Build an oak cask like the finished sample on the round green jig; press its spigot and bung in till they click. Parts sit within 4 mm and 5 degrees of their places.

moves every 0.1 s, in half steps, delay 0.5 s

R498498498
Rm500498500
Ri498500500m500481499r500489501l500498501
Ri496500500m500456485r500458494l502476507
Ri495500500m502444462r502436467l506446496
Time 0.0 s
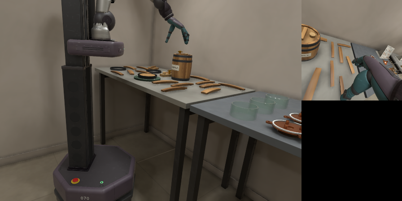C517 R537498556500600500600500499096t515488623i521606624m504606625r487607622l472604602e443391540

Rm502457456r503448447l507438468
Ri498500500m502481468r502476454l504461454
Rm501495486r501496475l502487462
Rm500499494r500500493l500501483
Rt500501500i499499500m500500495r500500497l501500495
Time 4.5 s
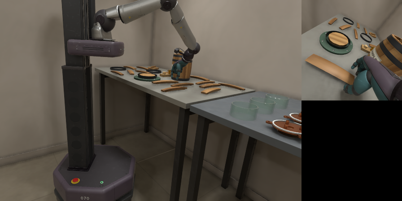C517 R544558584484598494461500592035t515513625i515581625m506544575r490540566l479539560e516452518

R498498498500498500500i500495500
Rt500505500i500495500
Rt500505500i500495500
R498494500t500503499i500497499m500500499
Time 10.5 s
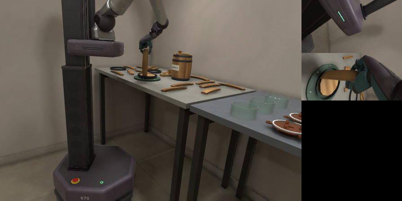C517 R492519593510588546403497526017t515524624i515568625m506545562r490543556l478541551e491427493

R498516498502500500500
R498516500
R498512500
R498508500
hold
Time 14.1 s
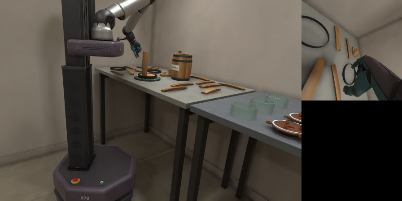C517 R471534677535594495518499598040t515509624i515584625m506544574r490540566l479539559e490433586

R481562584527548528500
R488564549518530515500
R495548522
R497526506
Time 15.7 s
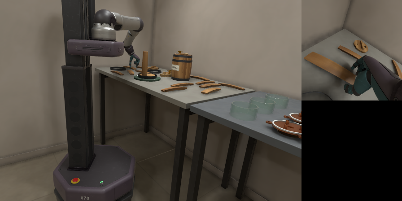C517 R462561718489598513579501562033t515513624i515579625m506544574r490540566l479539559e473474614

Rt500504500i500495500
Rt500504500i500495500
R500494498t500501500i500497500
R501472494499500496500t501505499i501495499r500501499
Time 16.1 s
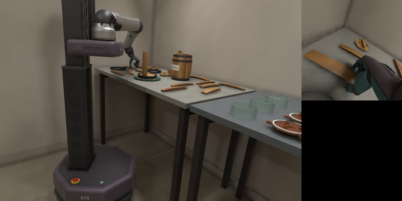C517 R462564718489598513579501562026t515517624i515573625m506544574r490540566l479539559e472476615

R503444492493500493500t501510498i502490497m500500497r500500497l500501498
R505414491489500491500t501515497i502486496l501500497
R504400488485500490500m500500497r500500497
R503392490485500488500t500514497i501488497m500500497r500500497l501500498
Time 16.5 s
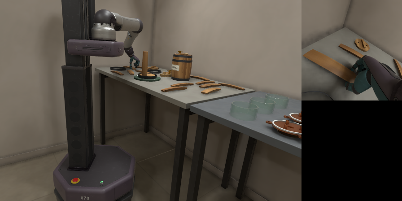C517 R462564718489598513579501562021t515520625i515569626m506544574r490540566l479539559e472476615

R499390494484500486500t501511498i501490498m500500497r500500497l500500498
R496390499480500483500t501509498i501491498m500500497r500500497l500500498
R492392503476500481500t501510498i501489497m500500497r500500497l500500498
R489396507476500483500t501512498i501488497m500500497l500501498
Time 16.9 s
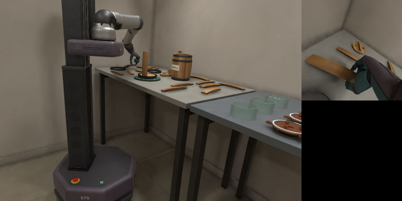C517 R463554717493599509579500562018t515523624i516567625m507544571r490540564l479539557e472471614

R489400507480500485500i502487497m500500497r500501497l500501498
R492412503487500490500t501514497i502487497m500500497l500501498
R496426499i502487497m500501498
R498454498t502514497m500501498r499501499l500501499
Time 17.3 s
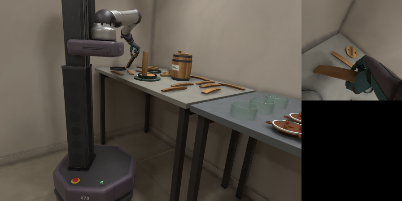C517 R463534716502600498579500562017t515523624i515567625m507544568r490540560l479539555e468461614

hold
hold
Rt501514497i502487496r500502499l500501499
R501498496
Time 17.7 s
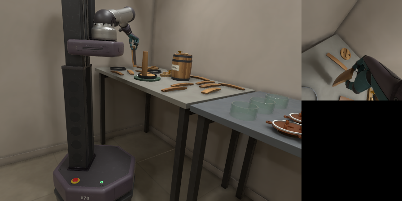C517 R462517717510599486579500562015t515524624i515565625m507544564r491540557l479540552e457458618

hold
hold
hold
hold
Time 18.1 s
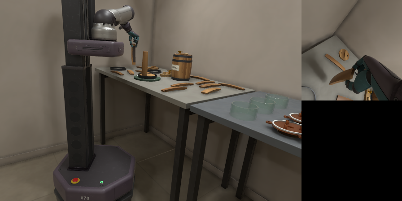C517 R462513717510598486579500562015t516525624i515565625m507545563r490541557l478541551e456456618

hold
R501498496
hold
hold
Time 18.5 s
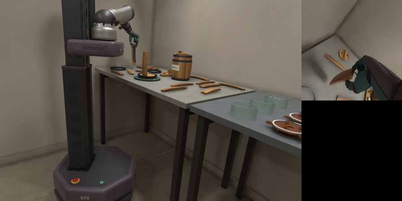C517 R462513717510598486579500562015t516525624i515565625m507545563r490543556l478542551e456456618

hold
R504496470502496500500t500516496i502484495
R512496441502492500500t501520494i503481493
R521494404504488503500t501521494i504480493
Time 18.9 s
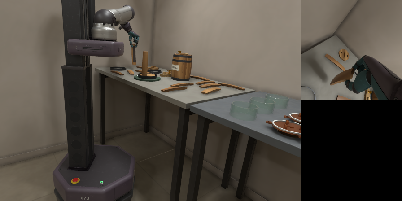C517 R462514717510598486579500562015t516525624i515565625m507545563r490543556l478542551e456456618

R526496382504486503500t501522494i503479493
R528498364503484504500i503479493e610426399
R530498351501482504500e602428386
R531498341503480504500e591428373
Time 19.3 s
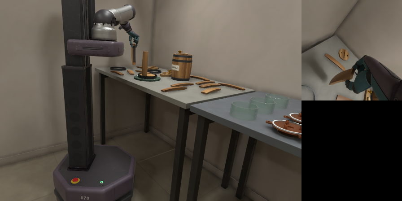C517 R462513715511599487578500563015t515525624i515565625m507545563r490543556l478542551e458454617

R532496337503480504500e577428363
R532498335503480504500e561434357
R534498337501480504500e548440351
R531498343501480504500e534446349
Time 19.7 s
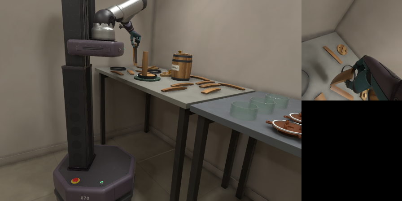C517 R467513694510599491572499569014t515526624i515565625m507545563r490543556l478542551e477440602

R530496351501480504500e520454349
R526496362503482504500e509462354
R524498376503484504500e498470363
R520498392502486502500e492478376
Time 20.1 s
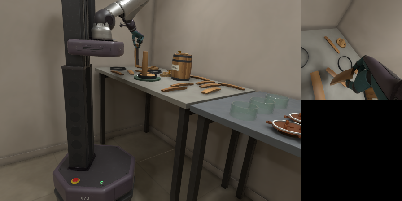C517 R473513665509599495563498578014t515526624i515565625m507545563r490543556l478542551e492427577

R518498406502488502500
R515500419500490502500
R513506433500492502500
R508512453
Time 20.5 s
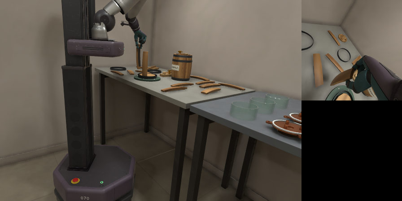C517 R478513639507600498553498585014t515526624i515565625m507545563r490543556l478542551e496417550

R504516472
R500516488500498502500
hold
R498502498
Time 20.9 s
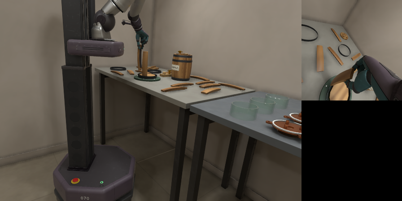C517 R482513623506600499547498588014t515526624i515565625m507545563r490543556l478542551e494414529

hold
hold
hold
R499500496502504498500t503521494
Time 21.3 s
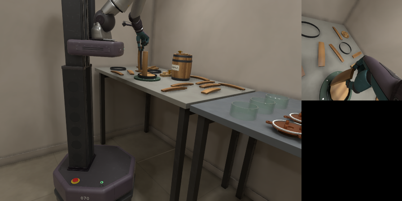C517 R483516618505600499545498589014t515526624i515565625m507545563r490543556l478542551e493415523

R501502494502506498500
R499504496
R499506496
R498512498500502500500
R498516498
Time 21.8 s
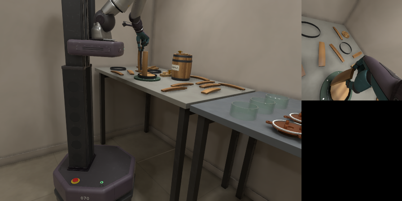C517 R483516618505600499545498589014t515526624i515565625m507545563r490543556l478542551e494415523

R496512497
hold
hold
hold
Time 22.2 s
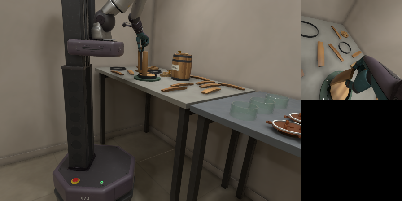C517 R483517617506600500547497588014t515525624i515565625m507545563r490543556l478542551e494416523

hold
hold
R500502498500498500500
R500508498
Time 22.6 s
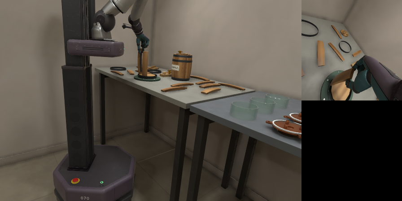C517 R483519617506600500548498588014t515525624i515565625m507545563r490543556l478542551e496417525

R503514496500496500500
R500516498
R500512498
R498508498e512514500
hold
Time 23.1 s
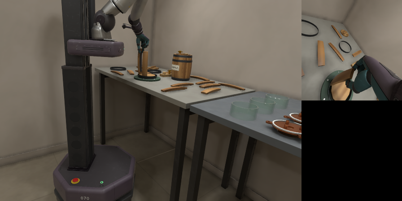C517 R483519617506600500548498588014t515525624i515565625m507545563r490543556l478542551e496417525

hold
hold
hold
hold
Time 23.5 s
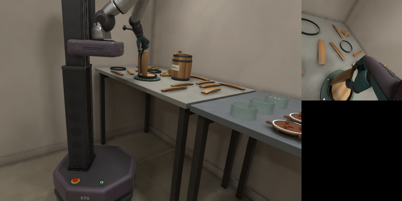C517 R483522617505600500546498589014t515525624i515565625m507545563r490543556l478542551e498419525

hold
R496500499
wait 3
Rt501516496i503484495
R498494498t500506499i501494499
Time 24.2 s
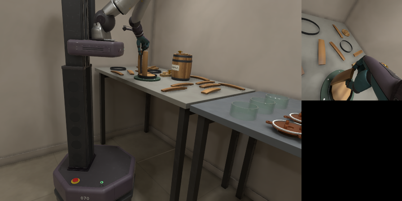C517 R484523617505600500546498589014t515525624i515565625m507545563r490543556l478542551e499421525

R498472498t500499500i500501500
R498446500t500497500i500503500
R495422505500502500500t500495500i500505500e441446472
R490416515500506498500t500484500i500517500m500499505r500498504l500498504
R476438545498514498500t500486500i500517500m500499506r500499504l500499503
R462468576498524498500t500490500m500500506r500498507l501498506
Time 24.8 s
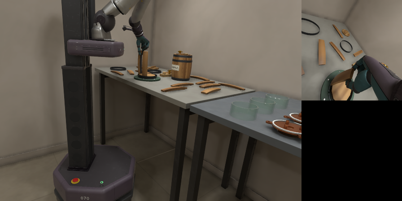C517 R483522617505600500546498589015t515525624i515565626m507545563r490543556l478542551e499420525

R451500598496532497500m500500506e510502653
R450522602497536496500m499500506r500499505l500500503e516524672
R450542600497538496500r500500502l500500502e510544683
R450564602497540496500r500500502l500500502e497562691
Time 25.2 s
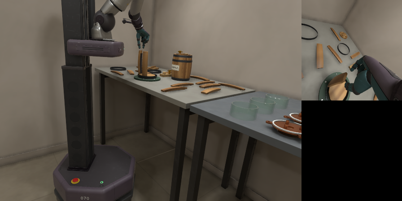C517 R483509619506600500549497587030t515515625i515576626m507544565r490542558l478541552e490412521

R448584604495542495500m500500501e484582696
R446598606495544495500r500500501e469600694
R445604608495544495500
R445604608495544495500l501499501
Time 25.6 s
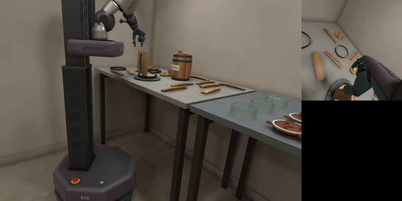C517 R475510636507600496565499576040t515509624i515584625m506544573r490540564l478540557e490411544

R448606604494544497500
R451606596494542497500
R459604581496536499500
R473590553498522500500
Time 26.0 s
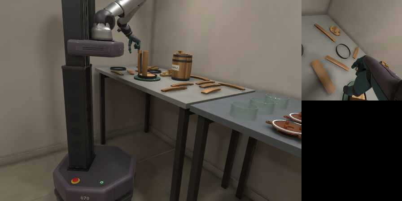C517 R467525656507599490583500556041t515509624i515584625m506544574r490540566l478540559e489424578

R486568526500512500500
R497536508
R500514500
hold
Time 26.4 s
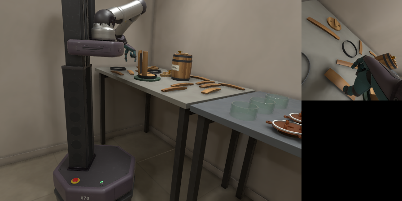C517 R458544674505599484595500532041t515509624i515584625m506544574r490540566l479539560e476446605

hold
hold
hold
hold
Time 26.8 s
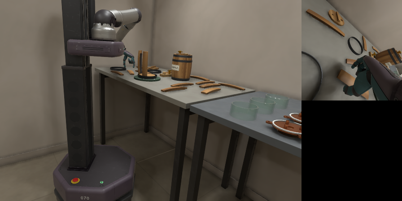C517 R455556679504598483597500524041t515509624i515584625m506544574r490540566l479539560e469460614

hold
R500496500
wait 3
R498516498t500504500i500495500
R499532496
R499542496t500504500i500495500
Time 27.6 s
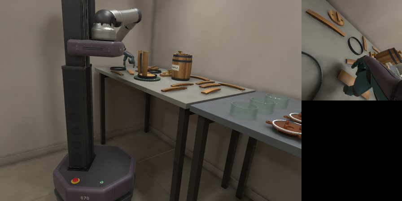C517 R456556680504599483597500524041t515509624i515584625m506544574r490540566l479539560e469460614

R499538496500498500500t500504500i500495500
R499526496i500495500
Rt500503500i500495500
Rt500504500i500495500
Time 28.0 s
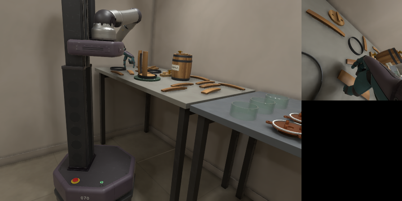C517 R456557680504599483597500524038t515510625i515582625m506544574r490540566l479539560e469460614

R500498498t500504500i500495500
Rt500504500i500495500
Rt500504500i500495500
Rt500505500i500495500
